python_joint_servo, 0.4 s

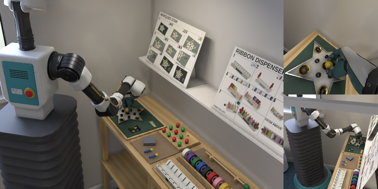R joints 24 17 70 44 -71 -52, 533 -298 53, -1 -1 -100, 74 67 -1, 23, tips 14 28 124, 24 66 126, 6 66 125, -10 40 64, -21 39 57. Torso joints 447. Base. Camera -1188 -743 1160, 85 18 -49, 21 -98 1
arm.servo_j([0.423, 0.304, 1.216, 0.765, -1.234, -0.910])
arm.gripper.move(0.023)
arm.move_thumb(0.014, 0.028, 0.124)
arm.move_index(0.024, 0.066, 0.126)
arm.move_middle(0.006, 0.066, 0.125)
arm.move_ring(-0.010, 0.040, 0.064)
arm.move_little(-0.021, 0.039, 0.057)
torso.move(0.447)
base.move(0.000, 0.000, 0.000)

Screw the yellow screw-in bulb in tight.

arm.servo_j([0.264, 0.138, 1.394, 0.094, -1.021, 0.050])
arm.gripper.move(0.008)
arm.move_thumb(0.016, 0.038, 0.121)
arm.move_index(0.023, 0.058, 0.124)
arm.move_middle(0.006, 0.059, 0.123)
arm.move_ring(-0.010, 0.040, 0.059)
arm.move_little(-0.021, 0.040, 0.054)
